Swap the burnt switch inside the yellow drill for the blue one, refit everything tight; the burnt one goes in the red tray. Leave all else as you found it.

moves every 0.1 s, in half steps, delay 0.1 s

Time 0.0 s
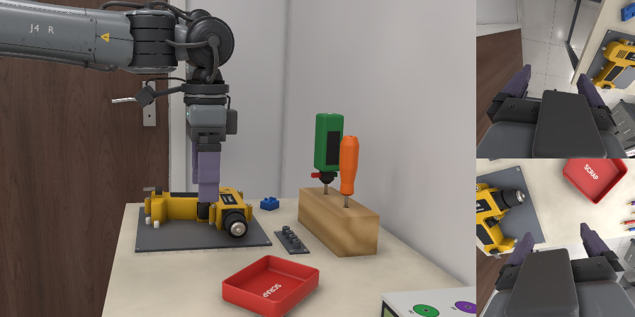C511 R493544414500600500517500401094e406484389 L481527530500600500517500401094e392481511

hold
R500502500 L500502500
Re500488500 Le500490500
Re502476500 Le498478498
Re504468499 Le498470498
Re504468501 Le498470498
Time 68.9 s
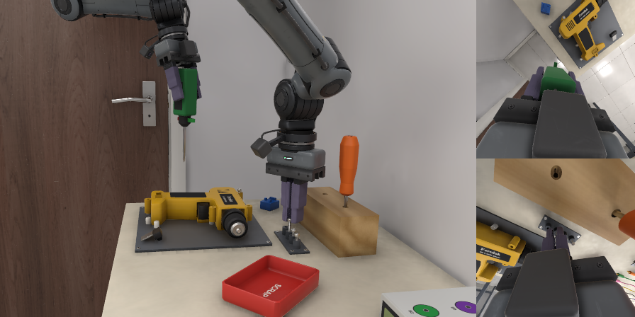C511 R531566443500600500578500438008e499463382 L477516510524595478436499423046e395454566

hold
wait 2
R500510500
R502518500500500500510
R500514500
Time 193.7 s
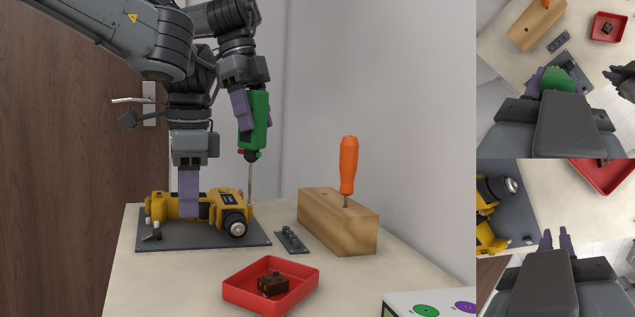C511 R487553414500600500517500401018e427462359 L514525454525594478437499423046e459472539

hold
hold
hold
hold
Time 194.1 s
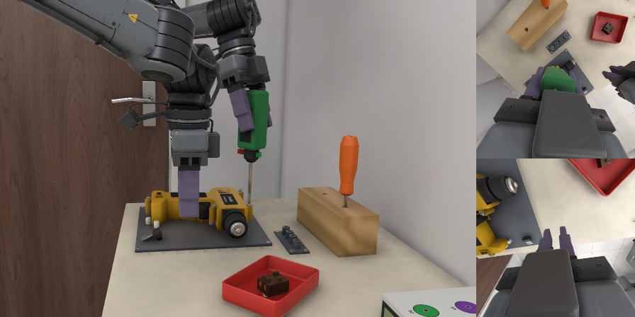C511 R487553414500600500517500401018e427462359 L514525454526594478437499422046e459472539

L498506502500496500500
L500496502500490500500
L498478511
L494462527
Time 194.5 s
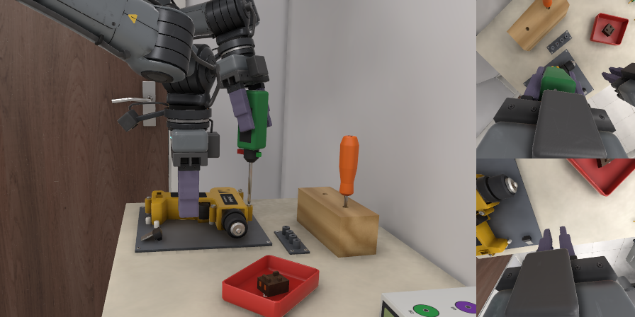C511 R487553414500600500517500401018e427462359 L514525454527594479440499420046e459473539

L488474561500504500500
L485492592502508500500
L484506600502508500500
L486512584500506500500
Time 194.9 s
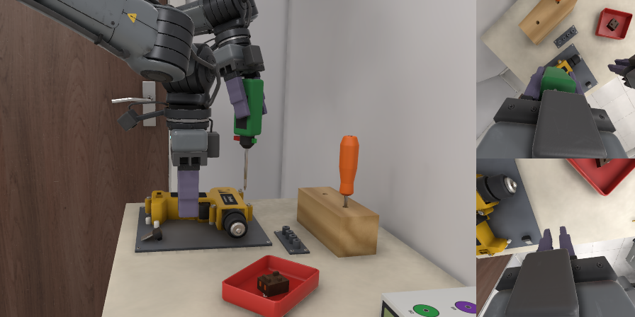C511 R487553414500600500517500401018e427462359 L512520467526594479438499422046e449474541

L492508548
hold
hold
hold
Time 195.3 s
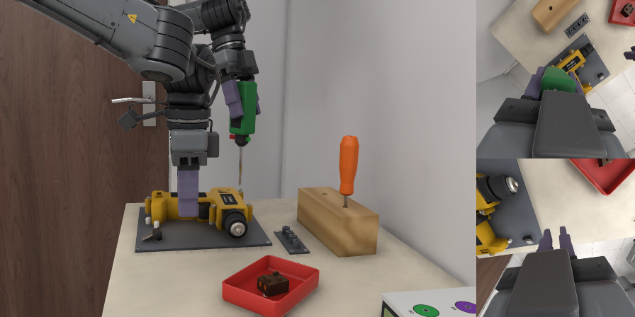C511 R486553414500600500517500401018e427462359 L510522479525594478436499423046e445472552

hold
L500506502
L500514502500502500500
L500520502
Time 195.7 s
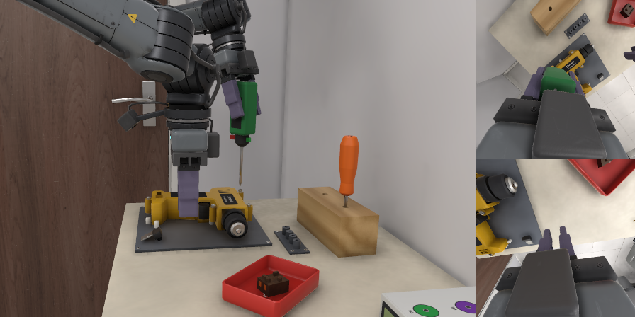C511 R487553414500600500517500401018e427462359 L510522478525594478436499423046e445472552

L500520500
L498516502
hold
hold
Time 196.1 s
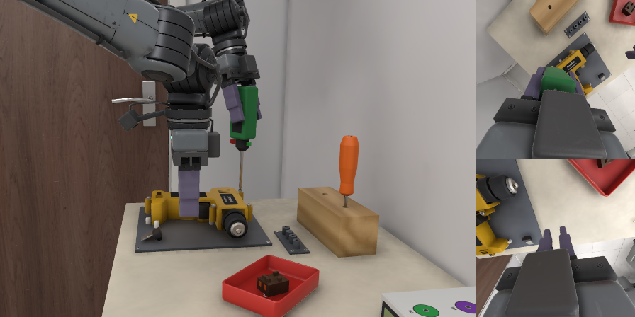C511 R487553414500600500517500401018e427462359 L510524478525594477435499424046e444471553

hold
hold
hold
L498514502
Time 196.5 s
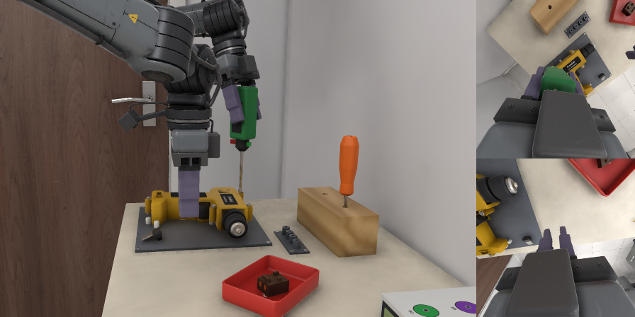C511 R487553414500600500517500401018e427462359 L510524478525594477435499424046e444471554

hold
hold
hold
hold
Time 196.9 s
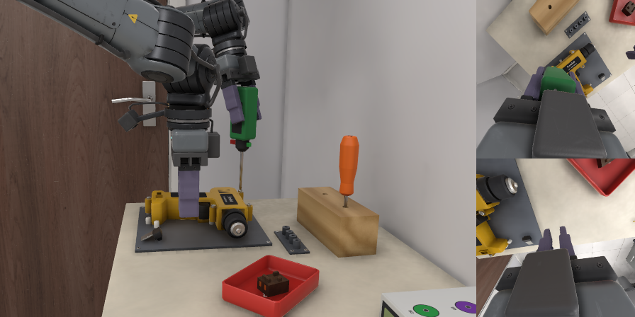C511 R487553414500600500517500401018e427462359 L510524478525594477435499424046e444471554

L498514502
hold
hold
hold
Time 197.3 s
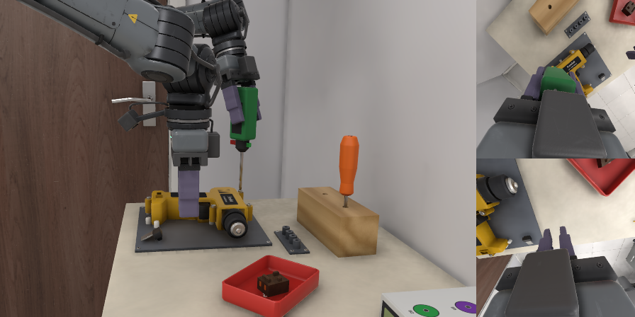C511 R487553414500600500517500401018e427462359 L510525478525594477435499424046e444471554

L498514502
hold
hold
hold
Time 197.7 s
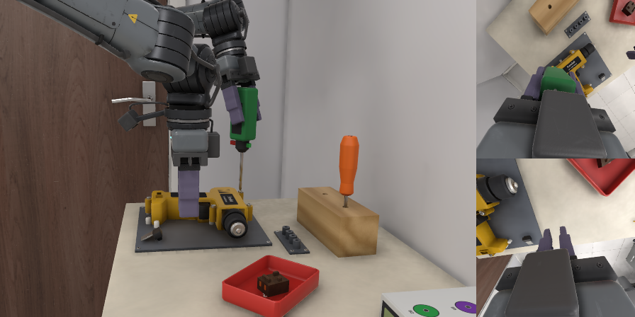C511 R487553414500600500517500401018e427462359 L510525478525594477435499424046e444471554

L498514502
hold
hold
hold
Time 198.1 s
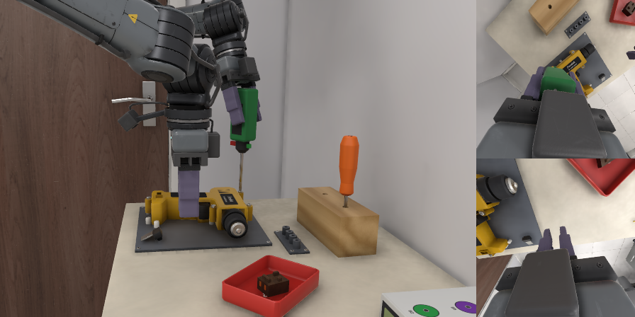C511 R487553414500600500517500401018e427462359 L511525478525594477435499424046e444471554

hold
L496514503
hold
hold
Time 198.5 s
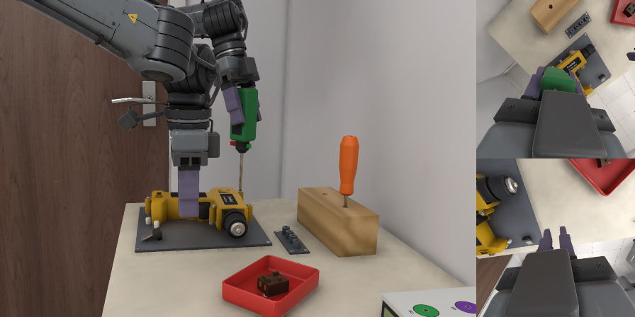C511 R487553414500600500517500401018e427462359 L511525478525594478436499423046e444471554

hold
hold
hold
hold
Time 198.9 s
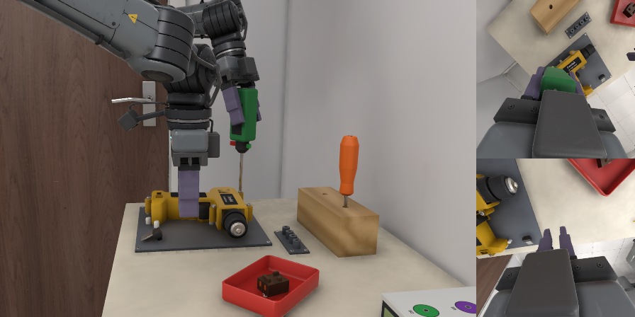C511 R487553414500600500517500401018e427462359 L510525478526594478436499423046e444471554

hold
L498506502502496500500
R499500504500500498526 L500496502502488500500
R490500522502500489500 L500484502
R480500538505500479500 L500472502
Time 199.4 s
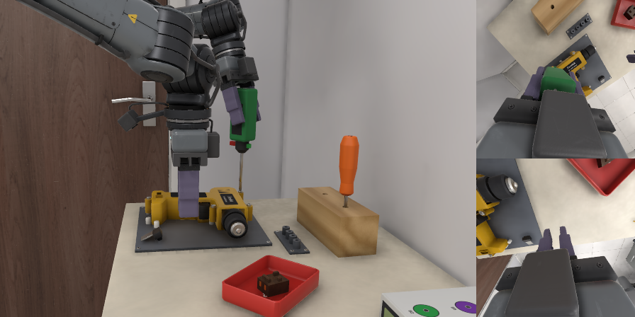C511 R486553415501600500517500401018e428462359 L510525478527594479439499420046e443471554

R472500541504500475500 L500466500
R470500538504500475500 L501468496500496500500e515508469
R470500538504500475500 L509474494500492500500e542500487
R474502537504500475500 L518474485498490500500e577482509
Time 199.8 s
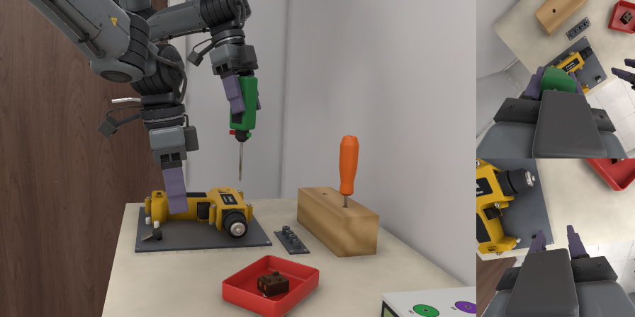C511 R481553423517598503517500402044e443458347 L510519478527594480441500419046e444473548

R474502539504500475500 L517474481498490500500e619454543
R474508541504502475500e468530550 L522484486502480500500e635438540
R473528543506502473500e447532562 L541496477502462502500e638436499
R471544535504500477500 L556500456498450502500e644430462
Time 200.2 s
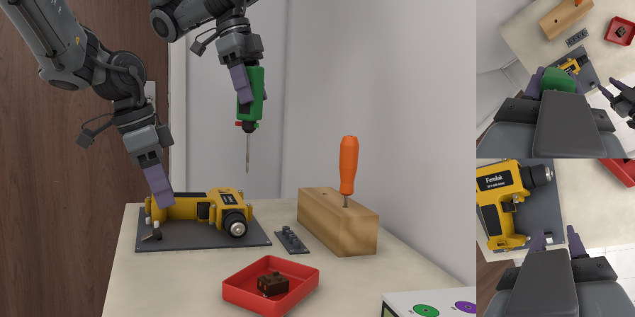C511 R476554432535593507517500402044e444463354 L515514475530594483450500413046e466465553

R485554519502500488500 L566498448498446502500e640422438
R497546507 L567498454500446500500e621418421
R500524502 L565496455500444500500e597422411
R498506500 L566498457500448500500e572432409
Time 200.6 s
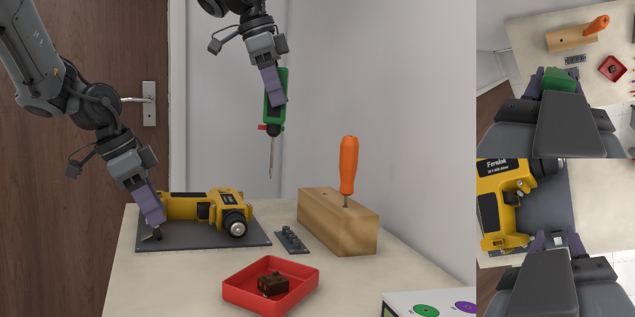C511 R472564437546589508517500401044e438468364 L528514465533594495487500401046e495449541

L571498464500454500500e543454420
L576500479500466500500e521474444
L577508499498484500500e508490476
L563510512
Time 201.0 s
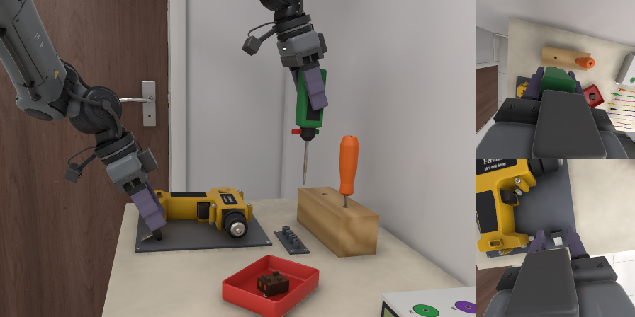C511 R471565437545589508517500401044e438468364 L543515458533594507521500402046e506438524

L532506511500500498500
L506500501
hold
hold
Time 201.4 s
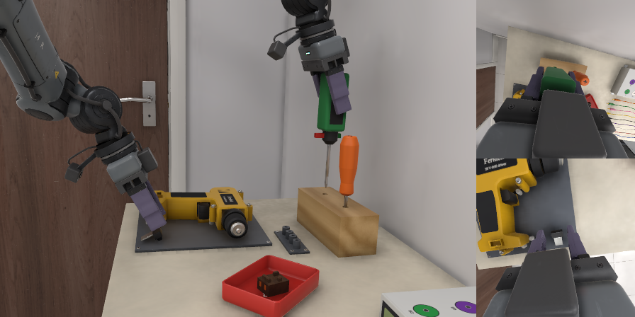C511 R471565437545589508517500401044e439468364 L552516459533594507523499403046e507438523

hold
hold
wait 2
L498500498
hold
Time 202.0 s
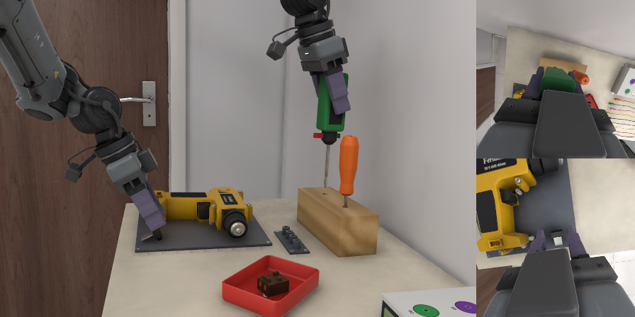C511 R471565437545589508517500401044e439468364 L552516459533594507523499403046e507438524

hold
hold
R500516500 L502504502
R500528500 L503514504
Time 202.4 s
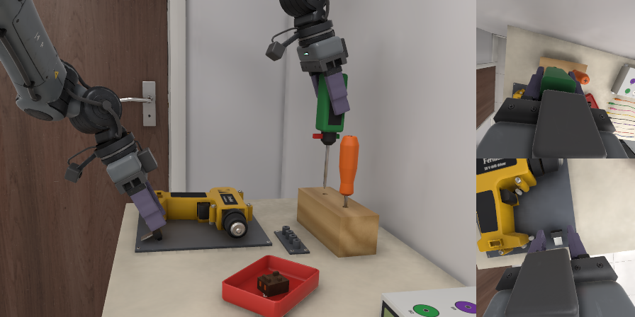C511 R471565437545589508517500401044e439468364 L551517459533594507523499403046e507438523

R500528500 L501534504
R500520500 L500552500
R500512500 L500560498
L500560500
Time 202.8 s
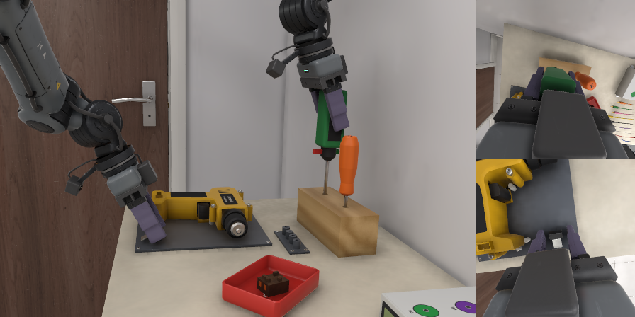C511 R471571437545589508517500401044e438469366 L552526459533594507523500403046e505440523

L500546500
L500530500
L500514500
hold
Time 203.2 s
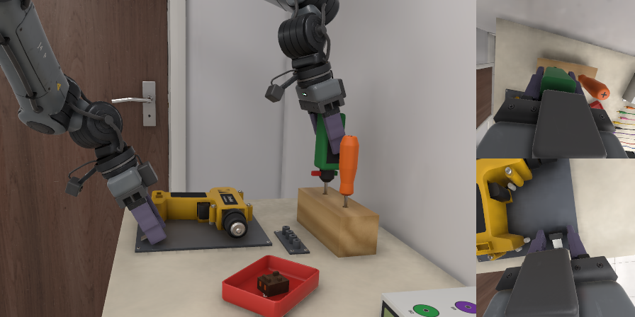C511 R471571437545589508517500401044e438469366 L552535459533594507523499403046e503443522

hold
R500500500498500498460
R500500500498500498460
R500500500500500500460
hold
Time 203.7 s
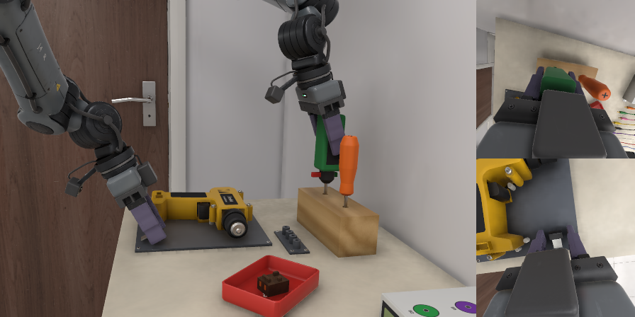C511 R471571437546589507517499401044e438470367 L552535459533594507523499403046e503444521

R500500500500500500461
hold
hold
hold
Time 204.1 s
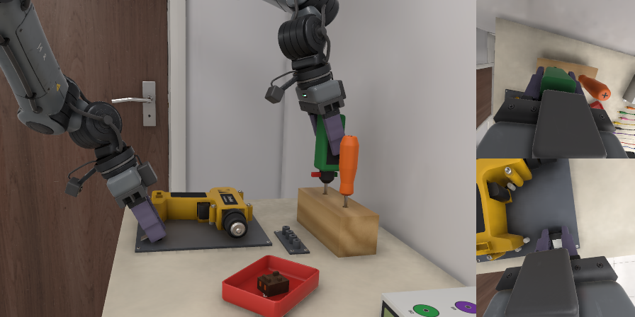C511 R471571437546589507517499401025e438470367 L552535459533594507523499403046e503444521

hold
hold
L500500500500500500520
hold
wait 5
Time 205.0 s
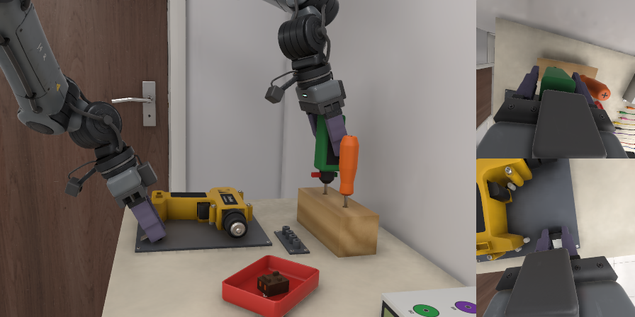C511 R471571437546589508517499401025e438470367 L552535459533594507523499403066e503444521

hold
R500486500 L483490497
R500460500 L451472488
R498442502 L423466487e467540522
R499436508 L410470493e441566522
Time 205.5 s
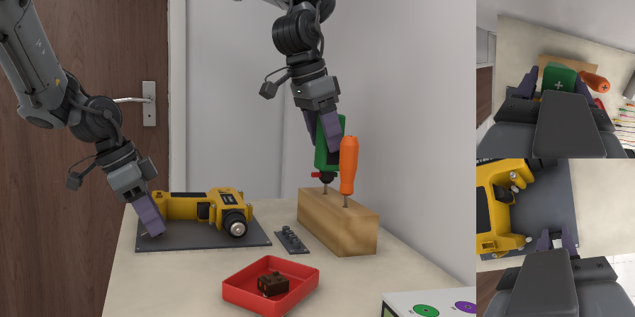C511 R472567437545589508517500402025e438469365 L547532458533594507523499403066e502445523

R498442527499500508500 L412484505498508498460e427570539
R494448548497500521500 L419500516495524493460e443544572
R491464568493500532500 L431510524492538487460
R490484583492502540500e510532573 L443516522487552486500
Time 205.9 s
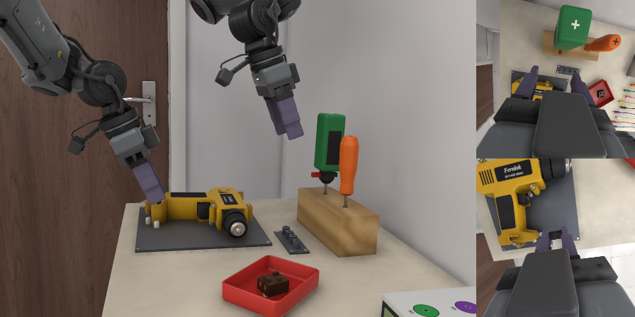C511 R470554442538592507518500402025e437468365 L528528458536593502514496401066e489457533

R490496587493502542500 L450518518484558487460
R491506579492500540500 L453518520484560487460
R487512567494500536500 L449518521484562487472
R491510540497500521500 L447518521481564485500e500452561
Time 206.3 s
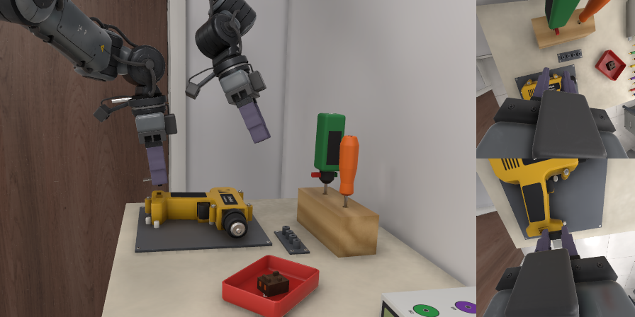C511 R468553460510600501517500401025e439475383 L516532463541588477473488404021e495443554

R496504513 L445516523481568481500e463486569
L441518522480570479500e439508573
R500500498500500500500 L439518522481570481500e432512568
L442518526481570481500e438510555
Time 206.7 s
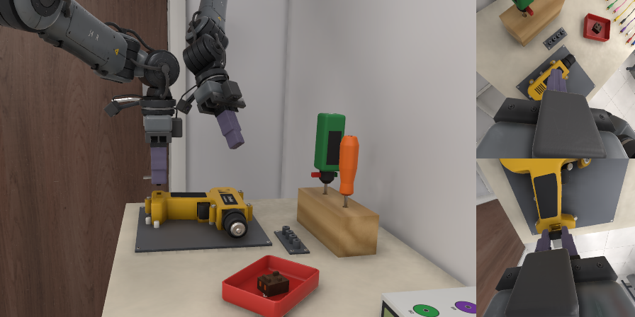C511 R467554465500600500517500401025e437475389 L504536468533578447429483432000e489438569

L440518526481570481500e446508541
R500500500 L438518527481568481500e458508527
L435520525481568483500e472508515
L440524518483566483500e499510492
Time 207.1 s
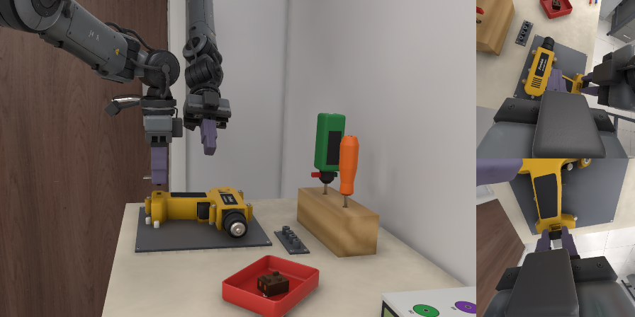C511 R467554465500600500517500401025e437475389 L490540474509566425403489479000e477440578

L449528509483560485500e514516475
L462538492490538489500e509530466
L474550476497514496500
L480554465
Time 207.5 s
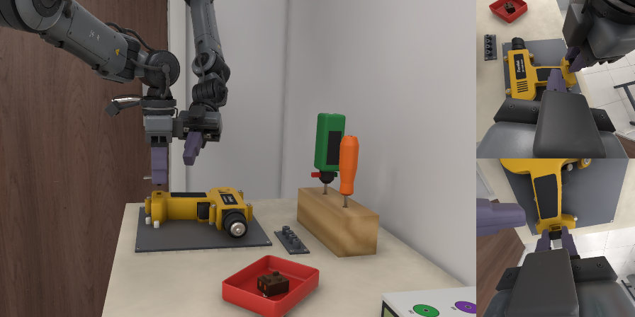C511 R467554466500600500517500401025e437475389 L479547476483558420402500520000e478444574

L487552462500500500500
L495542472
L500530488
L500516498
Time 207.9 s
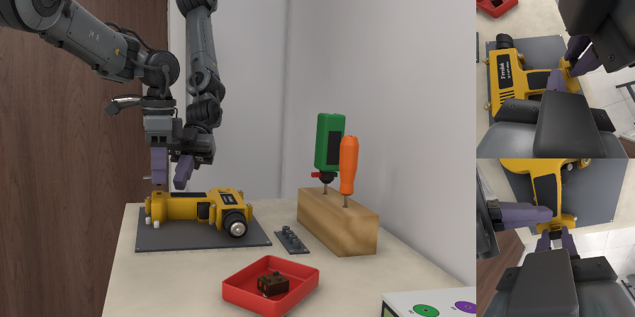C511 R467554465500600500517500401025e437475389 L476558468482557420402500522000e477453565

hold
hold
hold
hold
R500516500
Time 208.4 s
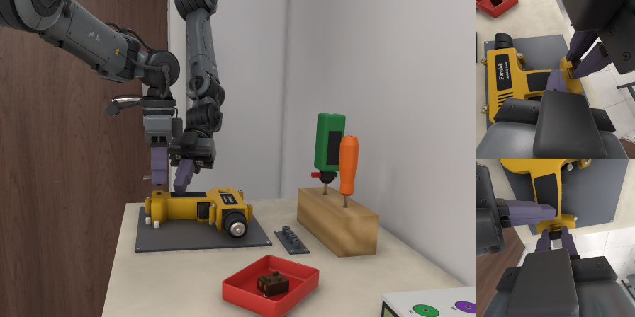C511 R467554466500600500517500401025e437475389 L476559468482556419402500522000e477454563

R500532500
R496530501
R498518500
hold
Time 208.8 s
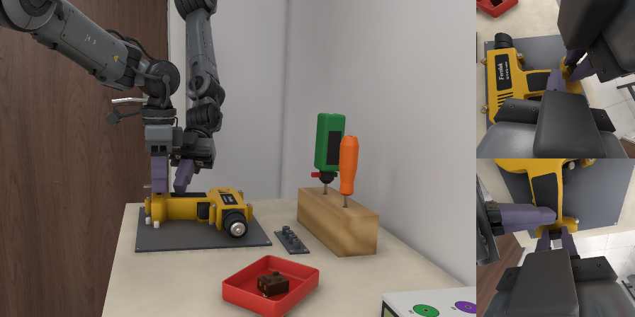C511 R467559466500600500517500401025e433475392 L476559468482556419402500522000e476454563

hold
R500508500
R500514500
R500520500
